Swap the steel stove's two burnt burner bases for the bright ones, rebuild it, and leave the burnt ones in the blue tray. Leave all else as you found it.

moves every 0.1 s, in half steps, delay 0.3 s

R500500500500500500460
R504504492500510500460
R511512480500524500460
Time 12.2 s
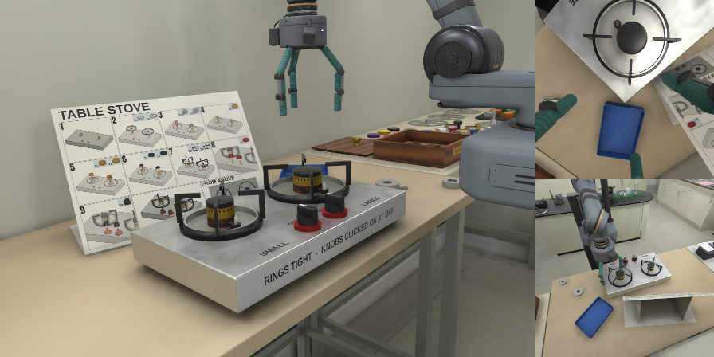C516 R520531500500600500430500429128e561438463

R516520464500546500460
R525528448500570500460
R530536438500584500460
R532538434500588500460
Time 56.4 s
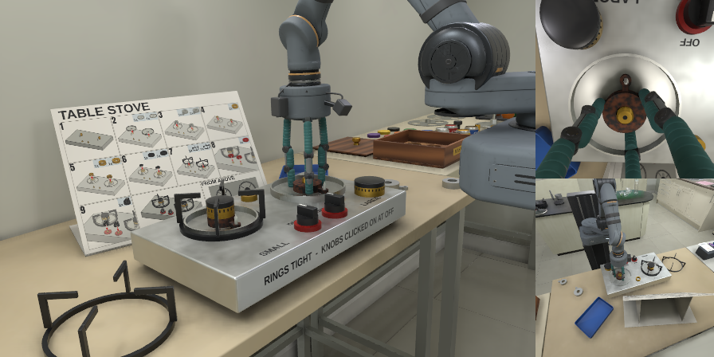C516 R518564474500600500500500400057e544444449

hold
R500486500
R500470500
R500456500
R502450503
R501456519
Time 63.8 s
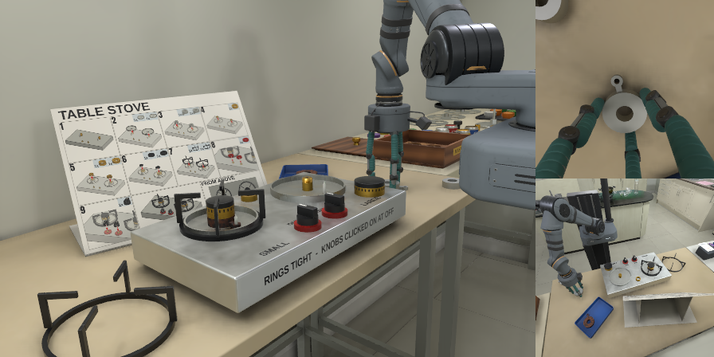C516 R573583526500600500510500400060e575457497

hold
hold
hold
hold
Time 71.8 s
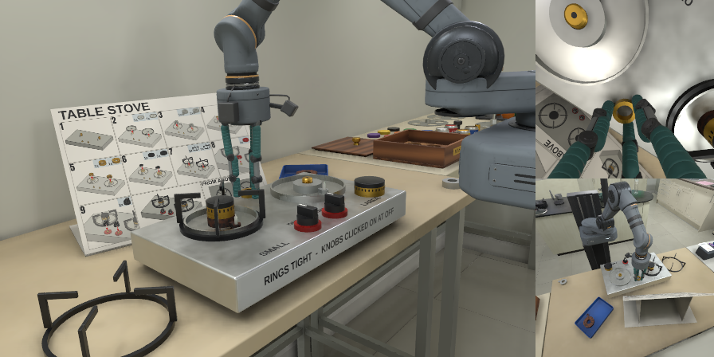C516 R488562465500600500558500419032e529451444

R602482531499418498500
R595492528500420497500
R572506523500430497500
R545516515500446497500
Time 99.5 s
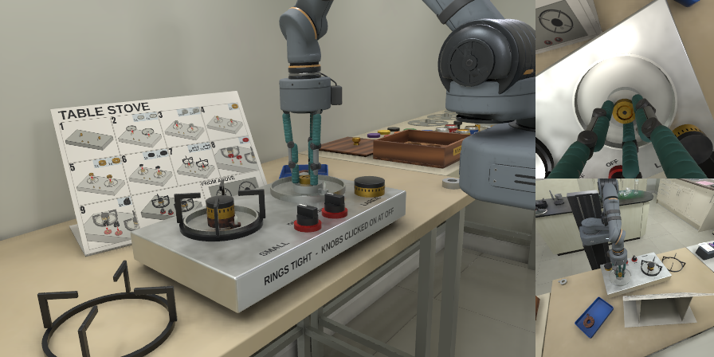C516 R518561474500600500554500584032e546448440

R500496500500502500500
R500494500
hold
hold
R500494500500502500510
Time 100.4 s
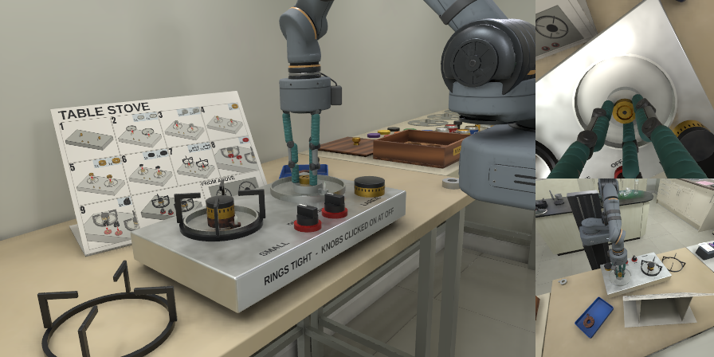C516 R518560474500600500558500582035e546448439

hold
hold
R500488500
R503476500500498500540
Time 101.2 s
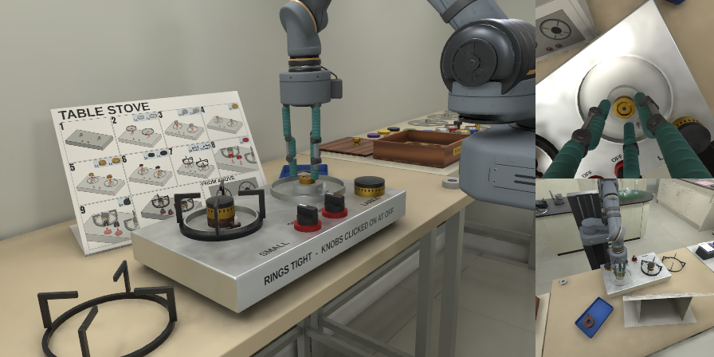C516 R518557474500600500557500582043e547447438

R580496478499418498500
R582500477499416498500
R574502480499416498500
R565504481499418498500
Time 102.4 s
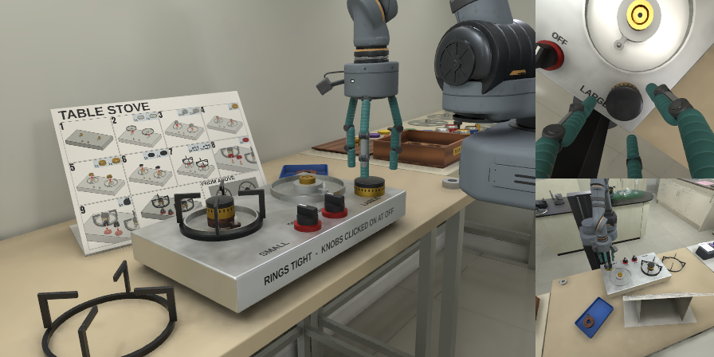C516 R548555465500600500441500581081e564436430

R501516502500502500491
R501534502500504500500
R500542500
R500538500
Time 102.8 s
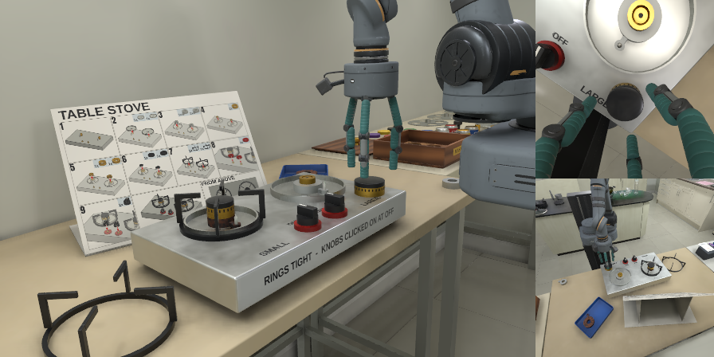C516 R548555465500600500441500581081e564436430

R500528500
R500518500500500500460
R500510500500498500460
R500504500500498500460
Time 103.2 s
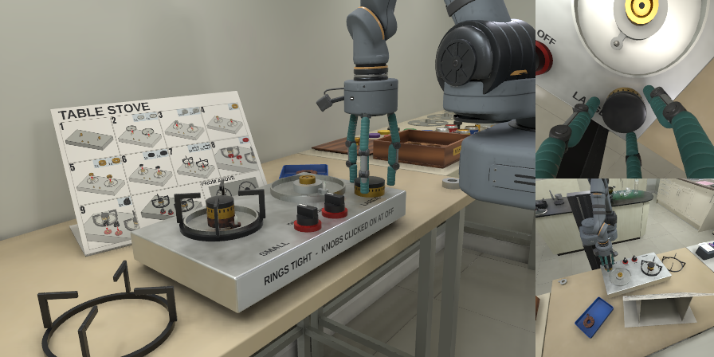C516 R548563465500600500442500582072e561439436

R500500500502498499460
R500498500503498500490
R500500500501498502490
R500500500500500500490
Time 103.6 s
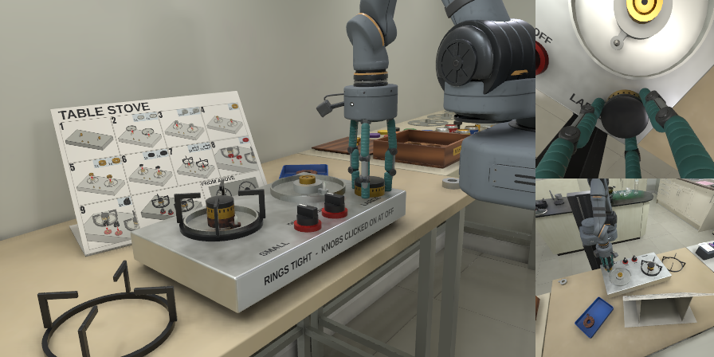C516 R548565465500600499442501581059e560441438

hold
hold
hold
hold
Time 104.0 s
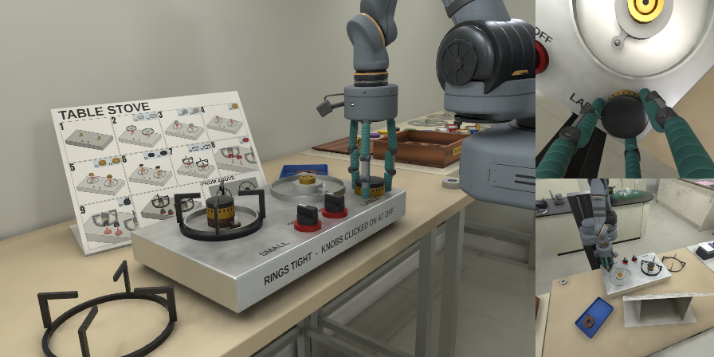C516 R548565465500600500441500581058e560440438

R500486500
R498470501
R494454502
R482444505
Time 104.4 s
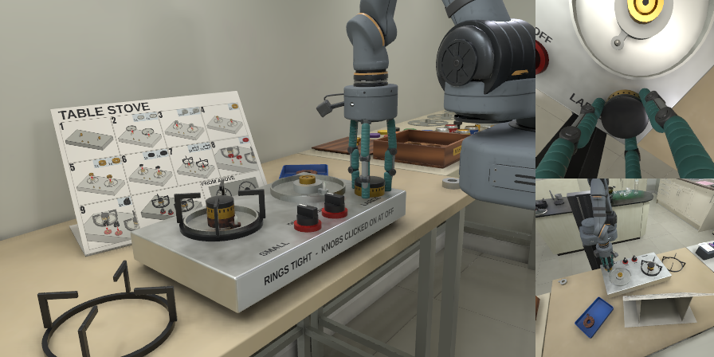C516 R548565465500600500441500581058e560440438

R458450513
R434466517
R418480523
R412490525
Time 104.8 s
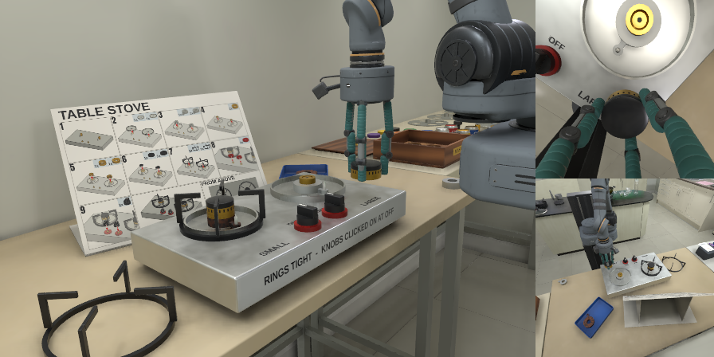C516 R546555466500600500441500581058e563437432

R416498522
R423502519
R444508515
R468514510
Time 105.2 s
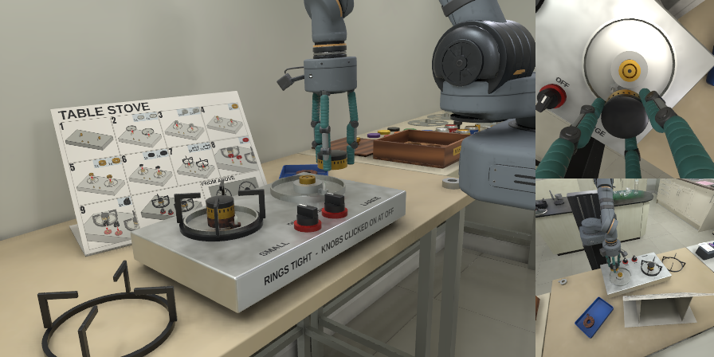C516 R528552471501600500441501581058e556439434

R488510504
hold
hold
hold
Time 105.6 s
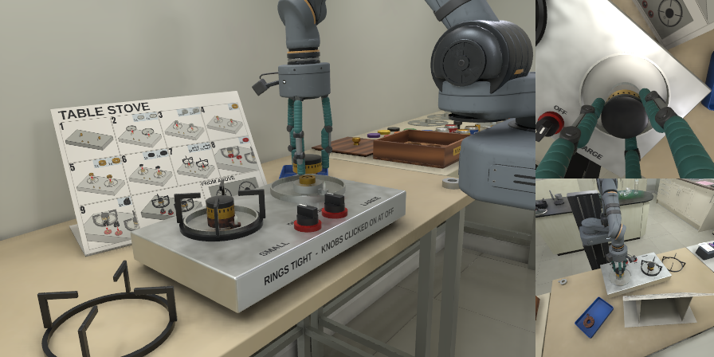C516 R518554474501600500441500581058e548443439

R501508502
R501518502
R502522499
R502520499
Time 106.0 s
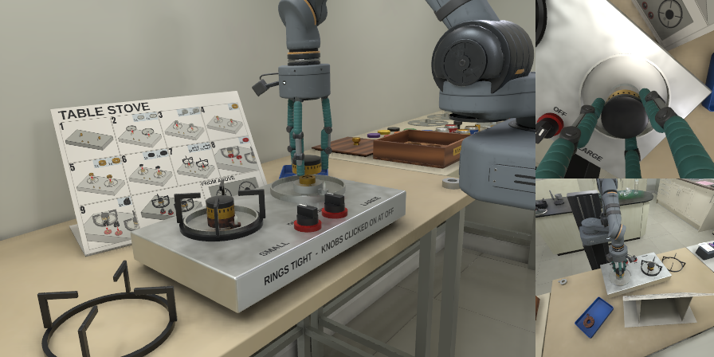C516 R518555474500600500441500581058e548443439

R502516499
R500508500
R500502500
hold
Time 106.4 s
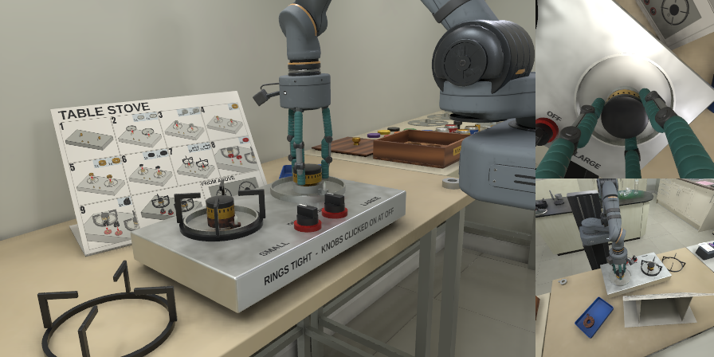C516 R518560474500600500441500581058e546445441

hold
R500502500500500500512
hold
hold
hold
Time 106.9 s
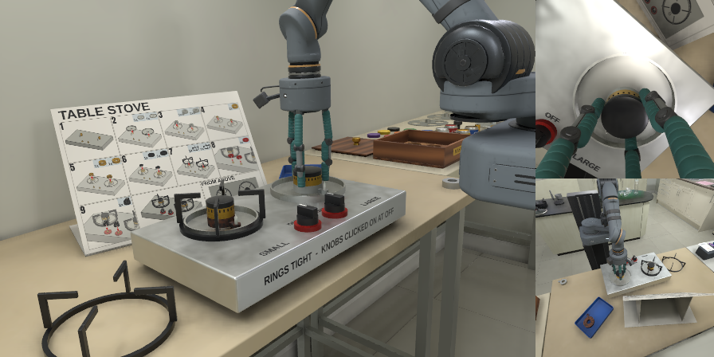C516 R518560474500600500441500581058e546446441

hold
hold
hold
hold
R500490500
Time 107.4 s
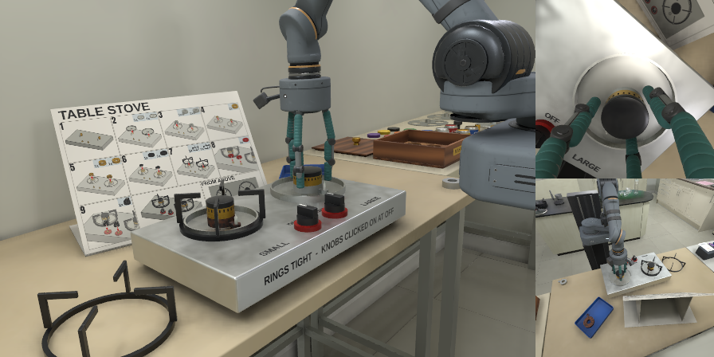C516 R518561474500600500441500581071e546446442

R500478500
R500468500
R499462498500498500466
R489458484
R475458464500496500500
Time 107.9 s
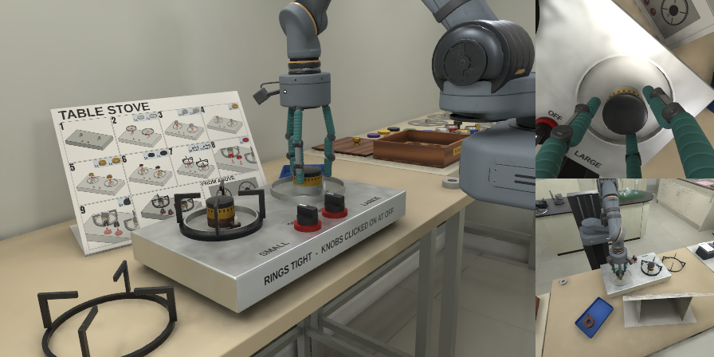C516 R518558474500600500441500581071e547445441

R456468438500492500500
R443478418500490500500e485502444
R439488409500490500500
R439492409500490500500
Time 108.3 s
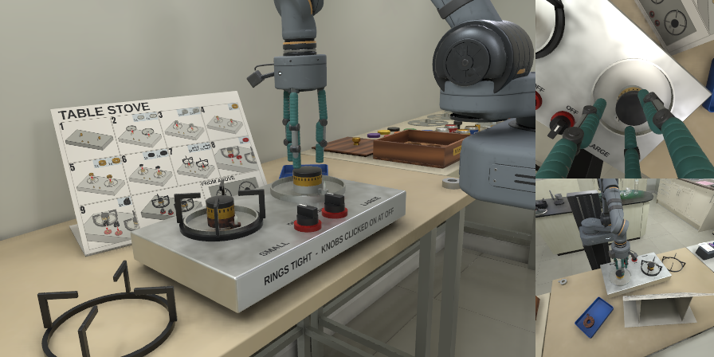C516 R514549469500600500439500580050e549442435

R438494411500488500500
R437496410497488500500
R437498407498488501500
R439500409498490501500
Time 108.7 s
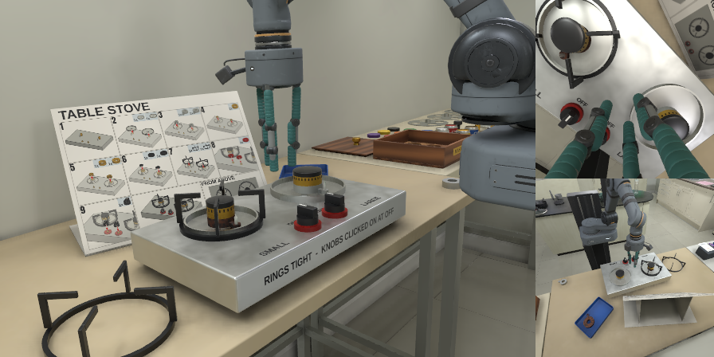C516 R501546450500600501433500575036e545442424

R439500409498490501500
R438500411498488501500
R437500410498488501500
R437500410500488503500
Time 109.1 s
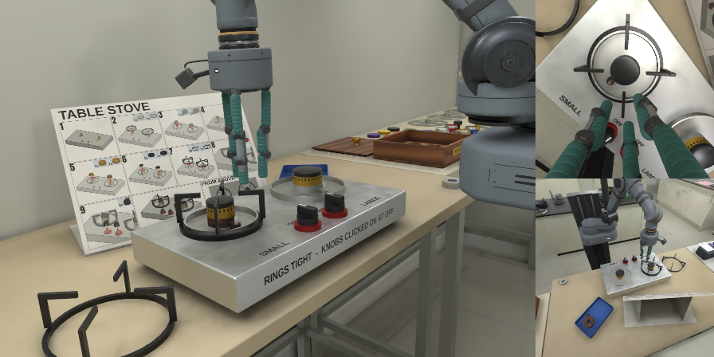C516 R488546430501600500428500569037e538445415

R437506410500488503500
R438514411498490501500
R443530418498490501500
R446548423498490501500
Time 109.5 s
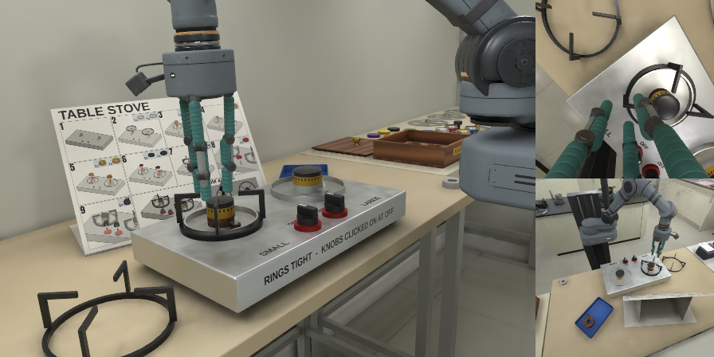C516 R474546411500600500422500562036e530451406

R452562431500488503500
R457564442500488503500
R469554459500490503500
R478538476498494501500
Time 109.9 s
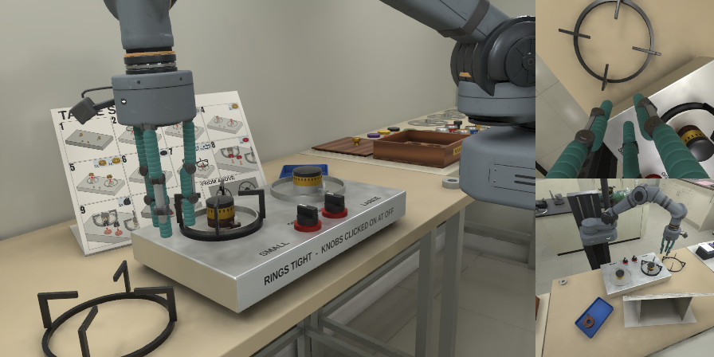C516 R462553393501600500417501556037e519462398

R489518491
hold
R498500501500498503500
hold
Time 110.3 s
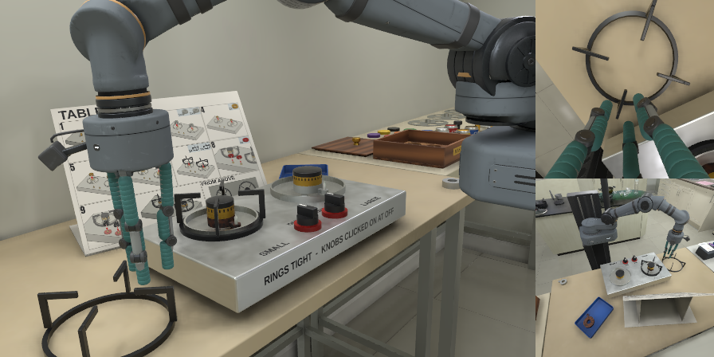C516 R456564385501600501414501551037e512474392

hold
R500514503500502500492
R501528502500504500500
R500534500
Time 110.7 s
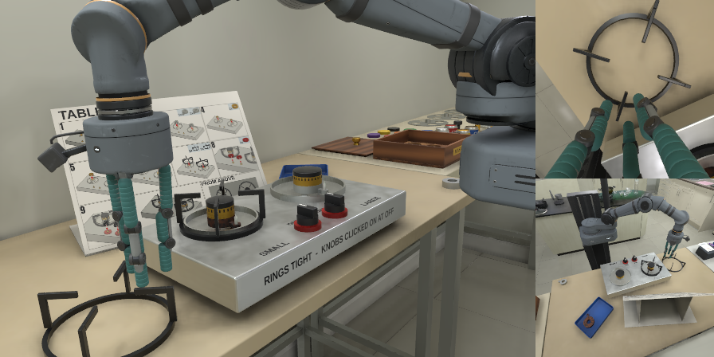C516 R456564385500600500413500550037e512474392

R499532498
R498524501
R501516502500500500472
hold
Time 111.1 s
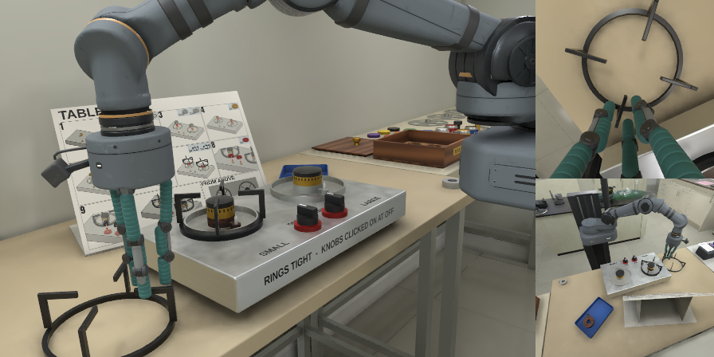C516 R456569385500600500414500551028e511476392

R500502500
R500500500500498500500
hold
hold
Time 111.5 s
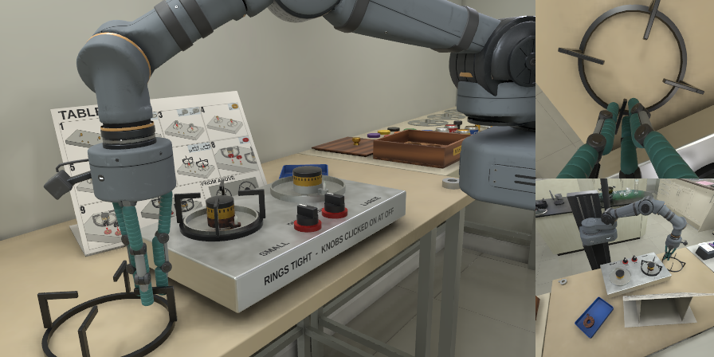C516 R456572385500600500414500551014e511478392

R500486500
R500470500
R500444503
R505422507500498503500
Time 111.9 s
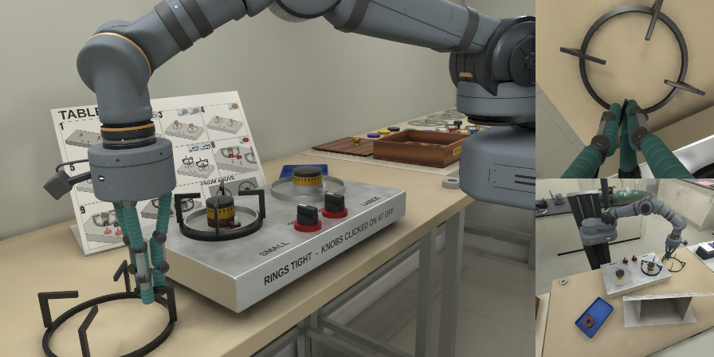C516 R456572385500600500414500550011e511478392

R512406514
R518400522
R527404535
R538412547e544440521
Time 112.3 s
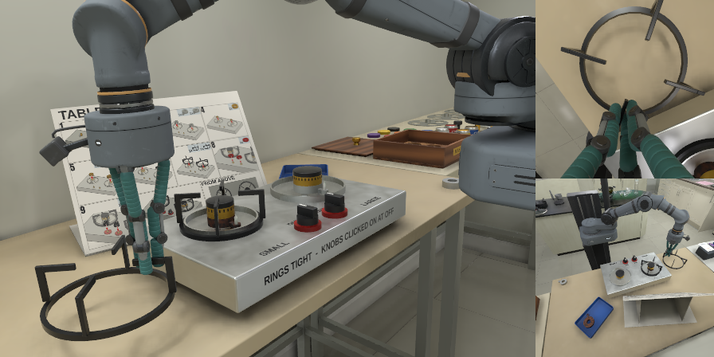C516 R457560386500600500413500550011e513472393

R548424559
R557434565
R563456573
R566474581
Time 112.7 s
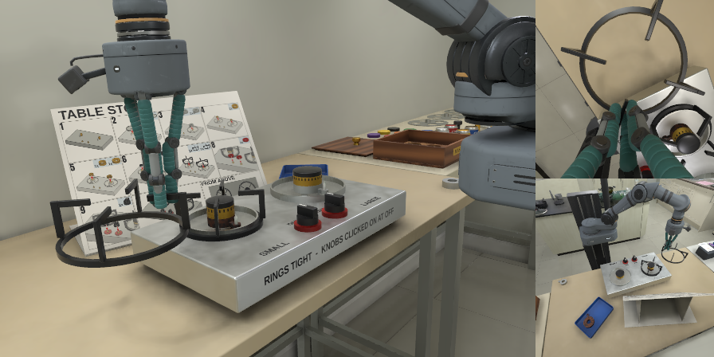C516 R463540394500600500413500550011e520459397

R568488584
R568494584
R570498583
R570498583
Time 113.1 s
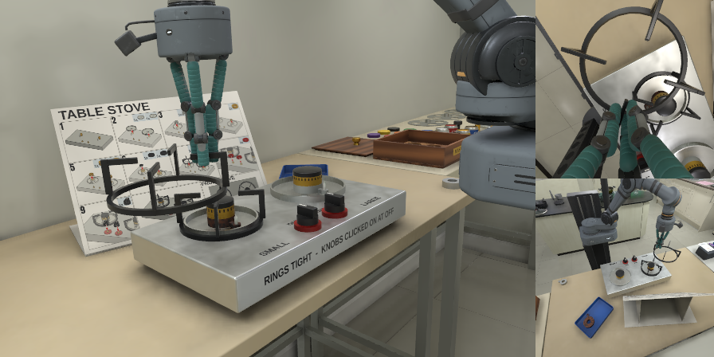C516 R477532410500600500413500550011e533447404

R571498584
R571498584
R570498583
R567498582
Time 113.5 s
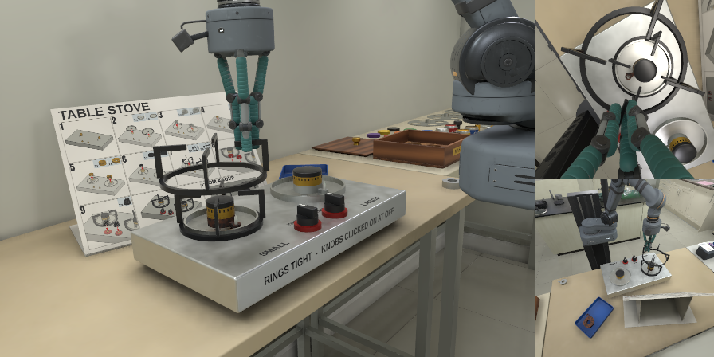C516 R492532428500600500413500550011e545440411

R568498584
R568498584
R570500583
R569506581
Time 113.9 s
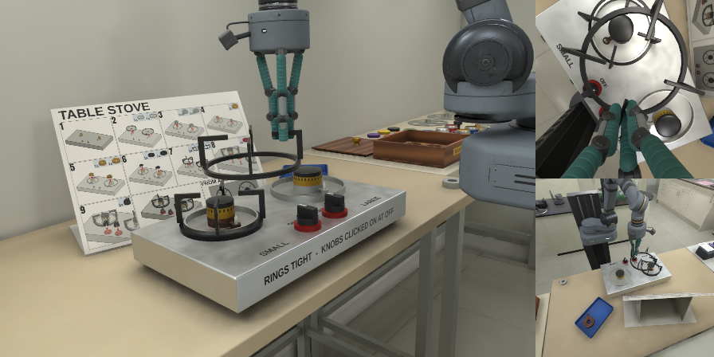C516 R507532445500600500413500550011e554436418

R568512580
R564520577
R551540562
R535556544
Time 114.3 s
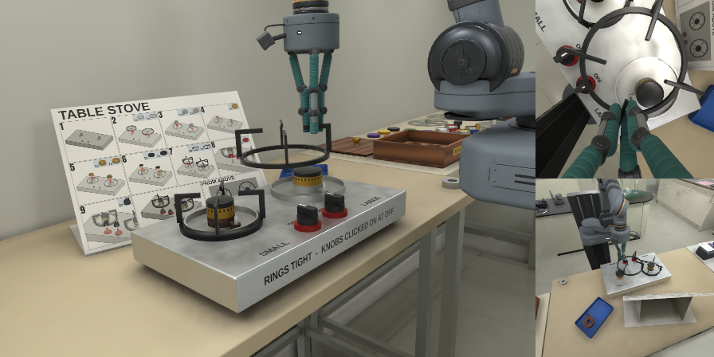C516 R522533463500600500413500550011e560434425

R519556521
R507542507
R500520500
R499504498
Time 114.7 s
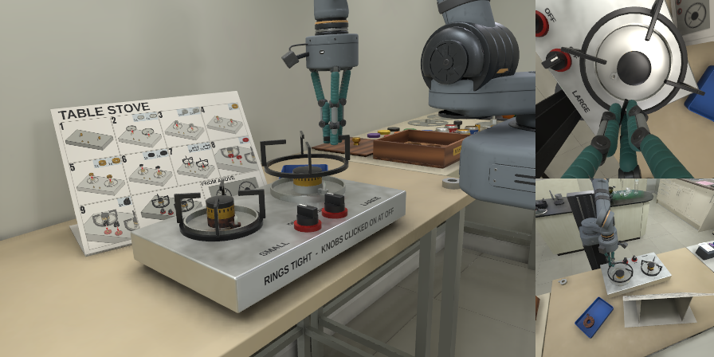C516 R532543475501600499413501550011e560435435

hold
hold
R499506498
R496516498
R496520498500498503500
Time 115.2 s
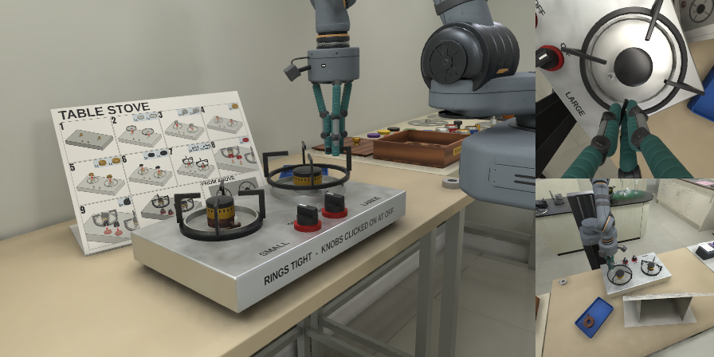C516 R532547475501600500413501550011e558436438

R499520498
R503518500
R503516500e492510503
R500512500
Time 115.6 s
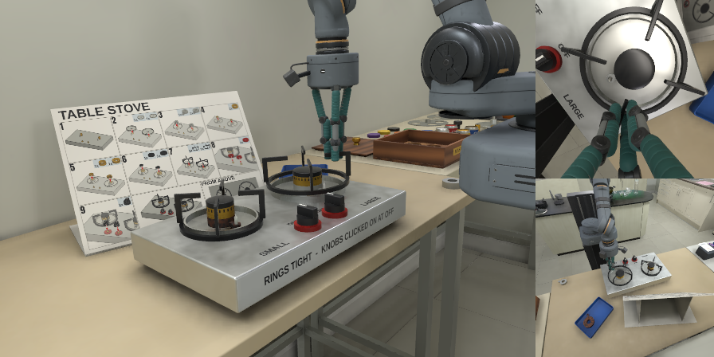C516 R532551475501600500413501549011e557437439

R502508499
hold
hold
hold
